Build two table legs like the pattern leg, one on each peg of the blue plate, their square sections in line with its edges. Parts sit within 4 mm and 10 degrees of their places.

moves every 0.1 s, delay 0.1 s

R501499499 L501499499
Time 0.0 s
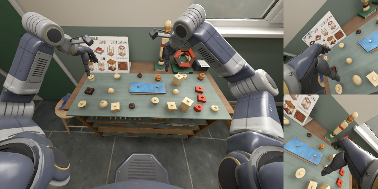C552 R535579366500600500505500600096t515488623i521606624m504606625r487607622l472604602e595563304 L436581362500600500495500400096t515512623i521394624m504394625r487393622l472396602e390577292

hold
Li501500500r500511501l500502501
Li502500500m501500500r500542494l502524507
Lm502500500r502564467l506554496
Li502500500r503553447l507562468
Lr502525453l504539454
Lr501504475l502513464
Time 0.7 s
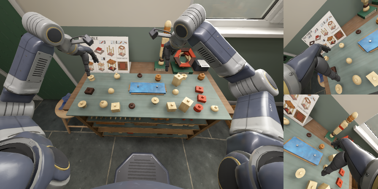C552 R535579366500600500505500600096t515488623i521606624m504606625r487607622l472604602e595563303 L436581362500600500495500400096t515512623i523394624m506394625r489456592l477448599e390577292

hold
Lr500500498
Lr500500498l501500498
Ri501500500r500489501l500498501
Ri502500500m501500500r500458494l502476507 Ll500500498
Rm502500500r502436467l506446496 Ll500500498
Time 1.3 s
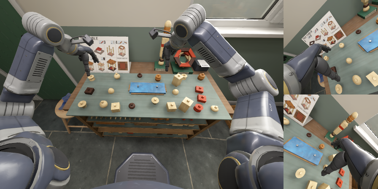C552 R535579366500600500505500600096t515488623i521606624m504606625r487605622l472604602e594563303 L436581362500600500495500400096t515512623i524395624m506394625r490460566l479461562e390577292

Rm502500500r503448447l507438468
Ri501500500r502476454l504461454
Rr501496475l501488464 Ll500500499
Rl501500483
Rr500500498l501500495
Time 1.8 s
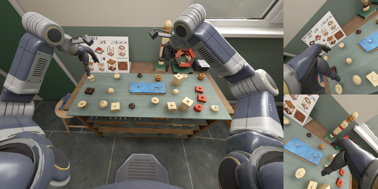C552 R535579366500600500505500600096t515488623i524605624m506606625r490540570l478539566e594563304 L436581362500600500495500400096t515512623i524395624m506394625r490460566l479461560e390577292

R500497499r500500498l501500496 L500497499
R500490499l500500498e499491501 L500490499e500491501
R500481498e499484501 L500481498e501483502
R501477498e499480501 L500477498e501479502
R501479498e499482501 L501479498e501481501
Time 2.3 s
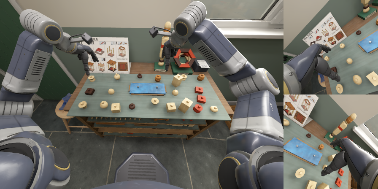C552 R535577365500600500505500600096t515488623i524605624m506606625r490540566l479539560e594562303 L436579362500600500495500400096t515512623i524395624m506394625r490460566l478461560e390576292

R500480499e499481500 L501480499e501481501
R500483499e500482500 L501483500e501482500
R500490499e501487499 L500490499e500488499
hold
R501500499
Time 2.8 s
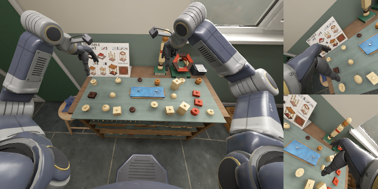C552 R535578366500600500505500600096t515488623i524605624m506606625r490540566l479539560e594563304 L436581362500600500495500400096t515512623i524395624m506394625r490460566l478461560e389577292

hold
hold
hold
B504500500
B515499500
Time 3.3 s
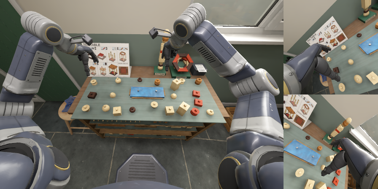C552 R535578366500600500505500600096t515488623i524605624m506606625r490540566l479539560e595563303 L436581362500600500495500400096t515512623i524395624m506394625r490460566l478461560e389576292

B527499500
B536499499
B538498499
L501500501 B534498500
B523499500
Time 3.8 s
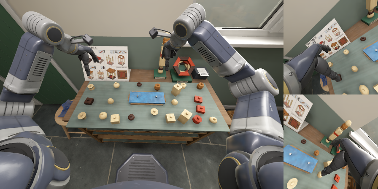C552 R535579366500600499505501600096t515488623i524605624m506606625r490540566l479539560e594563300 L436581362500600499495499400096t515512623i524395624m506394625r490460566l478461560e389576289

B509500500
hold
hold
hold
hold
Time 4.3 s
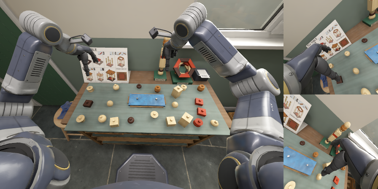C552 R535577365500600500505500600096t515488623i524605624m506606625r490540566l479539560e595562305 L436580362500600500495500400096t515512623i524395624m506394625r490460566l478461560e389576293

hold
hold
hold
hold
hold
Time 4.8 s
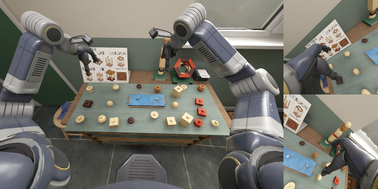C552 R535578365500600500505500600096t515488623i524605624m506606625r490540566l479539560e594563303 L436581362500600500495500400096t515512623i524395624m506394625r490460566l478461560e389576292

L500502492t500496501i500507501m500504500
L500506485t500488501i500515501m500512500
L500515476t500489501i500514501m500512500
L500525470t500487500i500510500m500512500
L500532466t500495500m500505500
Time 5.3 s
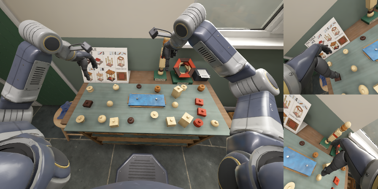C552 R535578366500600500505500600096t515488623i524605624m506606625r490540566l479539560e594562303 L436586354500600500495500400079t515501624i524409626m506405625r490460566l478461560e388581288

L499536465t500494500m500505500e495532467
L499539466t500495500i500501500m500502500r500499500e498533463
L499540467t500488500i500505500m500505500r500499498l501499498e503536460
L500540467t500497500i500501500m500502500r500499500l501500500e508537457
L500541468t500502500i500499500e514537453
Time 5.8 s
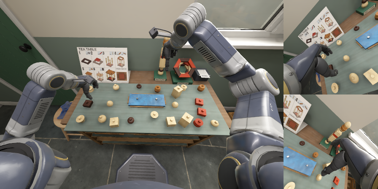C552 R535578366500600500505500600096t515488623i524605624m506606625r490540566l479539560e595562304 L434607336500600500495500400062t515490624i524414626m506412625r490460565l479461559e386599269

L499542469r500500501l500500501e520536448
L499542471e527533445
L500542476e531528446
L500541482e528518451
L501536491e499493465
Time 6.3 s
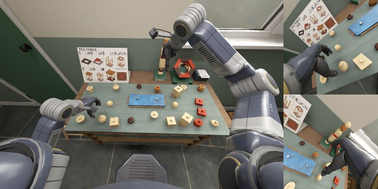C552 R535578366500600500505500600096t515488623i524605624m506606625r490540566l479539560e595563304 L434631322500600500495500400066t515494624i524412626m506412625r490460566l479461560e398619239

L501529497e475472482
L499517499e479478493
L499505499e493492498
Le499499500
hold
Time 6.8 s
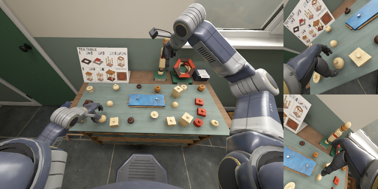C552 R535578366500600500505500600096t515488623i524605624m506606625r490540566l479539560e595563304 L434641320500600500494500400067t515494624i524412626m506412625r490460566l479461560e394612229

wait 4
L501499498
hold
hold
hold
L500508500e491491499
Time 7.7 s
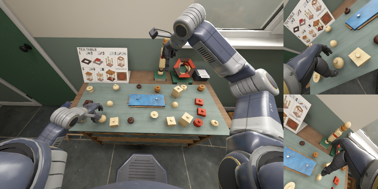C552 R535578366500600500505500600096t515488623i524605624m506606625r490540566l479539560e594563304 L434641320500600500495500400067t515494624i524412626m506412625r490460566l479461560e394612229

L500516500501501500500t500495500i500503500m500504500e487484498
L500519500i500504500m500505500e489486498
L501518499t500495500i500504500e493491499
L501515499t500495500i500504500m501505500e495494500
L500511499i500504500m501505500e497495501
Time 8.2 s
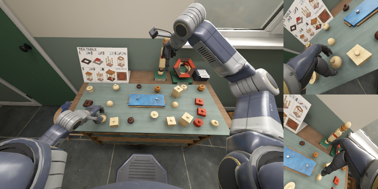C552 R535578366500600500505500600096t515488623i524605624m506606625r490540566l479539560e595563304 L434648320500600500494500400058t515489624i524416626m506417625r490460566l479461560e389606228

L500508499t500496500i500505500m500505500e496495502
L501505499t500496500i500505500m500505500e495495503
L501502499t500496500i500505500m500505500e497497503
Lt500501500i500501500m500505500
Lt500496500i500502500m500502500
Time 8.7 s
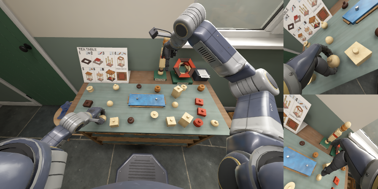C552 R535578366500600500505500600096t515488623i524605624m506606625r490540566l479539560e594563304 L434652320500600501494501400048t515485624i524421626m506423625r490460566l479461560e387603229

Lt501485498i499506499m500505498r500500498l500500498
Lt502474495i499512498m500509497r500500497
L500499499t502473494i499513498m499511496l501500497
L500491500t502473494i499514498m499513497r500500497e492491507
L500483502i499515498r500500497l501499498e484480515
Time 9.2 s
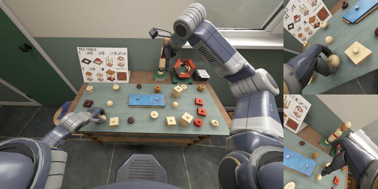C552 R535578366500600500505500600096t515488623i524605624m506606625r490540566l479539560e594563304 L434652320500600500494500400044t515483624i524422625m506425625r490460563l479461557e387603229

L501478512500501500500m500513497l501500498e480477528
L504477524500502500500r500500497l500500498e484484539
L514480533500504500500
L525485536500505500500i498514497r500499497l500500498e503509555
L532490534501505500500
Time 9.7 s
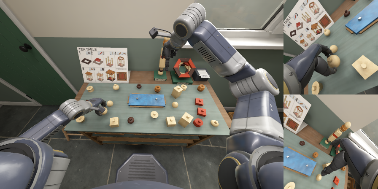C552 R535578366500600500505500600096t515488623i524605624m506606625r490540566l479539560e595563304 L438641332500600500489500401044t515483624i524423626m506426625r490460559l479460554e380595246

L537493530501505500500r500499498l500499498
L540494527501505500500
L543495525500505500500
L544497522500505500500t502473493r499499499l500499499e521498550
L545498520501505500500e524496546
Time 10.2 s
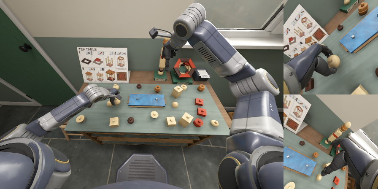C552 R535578366500600500505500600096t515488623i524605624m506606625r490540566l479539560e594562304 L460638348500600499480499402044t515483625i524423626m506426625r490459557l478459552e388599275

L545498519501505500500
L545499518501505500500
L544501516501505500500
L541503513501504500500e529497529
L533507510e524498521
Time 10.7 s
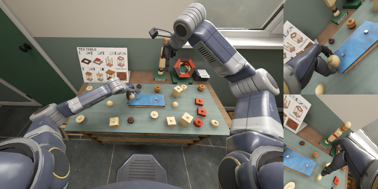C552 R535578366500600500505500600096t515488623i524605624m506606625r490540566l479539560e594562303 L484639357500600500471500404044t515483624i524423626m506426625r490458556l478459551e404598297

L523509506500502499500
L512506502
hold
L500499499501500500500
hold
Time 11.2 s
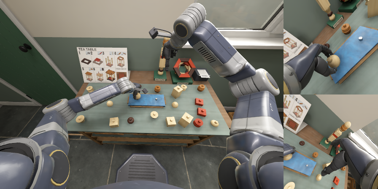C552 R535578365500600500505500600096t515488623i524605624m506606625r490540566l479539560e594562303 L493642360500600500469500405044t515483624i524423626m506426625r490458556l478459551e412598303

hold
L499504500502500501500
L499509501503500502500
L499510500
L500509499
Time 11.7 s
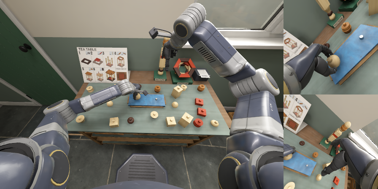C552 R535578366500600500505500600096t515488623i524605624m506606625r490540566l479539560e594563303 L493644360498600503469502405044t515483624i524423626m506426625r490458556l478459551e412599303

L499508499
L500507499
L500505499
L500503499
hold
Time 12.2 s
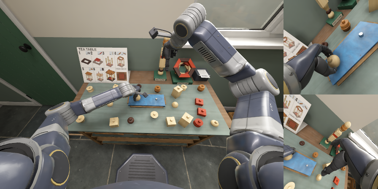C552 R535578366500600500505500600096t515488623i524605624m506606625r490540566l479539560e594563303 L493648360498600503468502405044t515483624i524423626m506426625r490458556l478459551e413601301

hold
Rt500501500m500499500 Lt501486498i499507499m500506498
Lt500501500i500501500m500501500
Lt500502500i500499500m500499500
Lt500503500i500497500m500497500
Lt500503500i500496500m500496500
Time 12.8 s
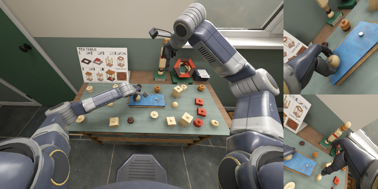C552 R535578366500600500505500600096t515489623i524605624m506606625r490540566l479539560e594563303 L493648361498600503469502405047t515485624i524422626m506425625r490458556l478459551e413601301

Lt500507500i500492500m500491500r500501502l500501501
Lt500505500i500495500l500501504
Lm500495500r500501506l500501503
Lr500501504l501502504
Ll501501504
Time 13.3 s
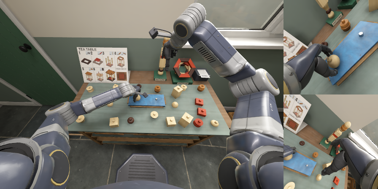C552 R535578366500600500505500600096t515489623i524605624m506606625r490540566l479539560e594563303 L493649360498600503469502405061t515491624i524415626m506416625r490459559l478460554e413601301

Lt500499500i499501500r500500502l501501504
Lr500500502
R499502496500499500500t500513501i500489501m500492500 L500494499r500499503
R498507492500498500500t500517501i500485501m500488500 L500486499r500500502l500500501
R497518487500496500500t500515501i500486500m500488500 L497478501r500500502e497487507
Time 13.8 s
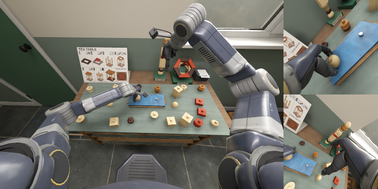C552 R535579365500600500505500600096t515491623i524603625m506604625r490540566l479539560e595563303 L493648360498600503469502405060t515491624i523416626m506416625r490460564l479461559e413601301

R496530483500494500500t500506500i500496500m500489500 L493471503e494482507
R495539480500492500500t500503500i500496500m500495500 L483472511
R494544477500491500500t500501500m500495500 L472483523499500500500
R493547475500490500500t500506500m501500500e513532483 L469494533
R493547475500489500500t500501500m500498500e513531480 L477501541499500499500
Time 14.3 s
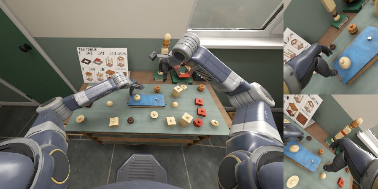C552 R532596356500600500493500600068t515506624i524588625m506589625r490540566l479539560e599576298 L485636367498600502469502405060t515491624i523416626m506416625r490460566l478461559e408594303

R493546474500488500500m500499500e512531478 L493505543
R493545472500488500500t500498500 L511508542
R493543470500488500500t500498500 L525511537500500499500
R493542468500489500500 L533512530
R492540466500490500500e507523474 L532513520
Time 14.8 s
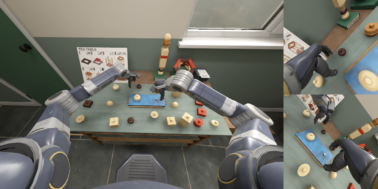C552 R528622341500600500471500596065t515507624i524587625m506588625r490540566l478539560e605593285 L485639389500600500468500405060t515491624i523416626m506416625r490460566l478461560e419590310

R491536465500491500500e506519476 L525515512
R491531470500492500500e504516479 L515512506
R493527477500494500500 L506506502
R496518486500496500500
R498508494
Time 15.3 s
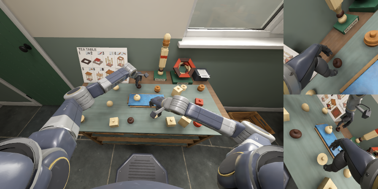C552 R523641326500600501456500590066t515506624i524587625m506588625r490540566l479539560e607604273 L497645396500600500469500405060t515491624i523416626m506416625r490460566l478461560e432590315

hold
hold
hold
R501504499 L501506499499499500500
R501510499499501500500t500505500i500496500m500496500 L501513499t500496500i500503500m500504500
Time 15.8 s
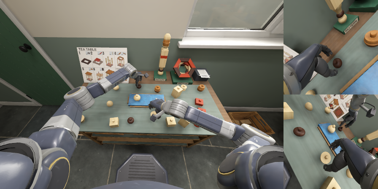C552 R523643324500600500454500589066t515506624i524587625m506588625r490540566l479539560e607605271 L497646396500600501469501405060t515491624i523416626m506416625r490460566l478461560e432591315

R501512500i500495500m500495500 L501515498t500495500i500504500m500505500e504503500
R500511500t500505500i500495500m500495500 L500515498t500495500m500505500
R499509499t500505500i500495500m500495500 L499512499t500496500i500504500m500505500
R499507499t500504500i500495500m500495500 L499510499t500496500i500505500m500505500
R500505499t500504500i500495500m500495500 L499506499t500496500i500505500m500505500
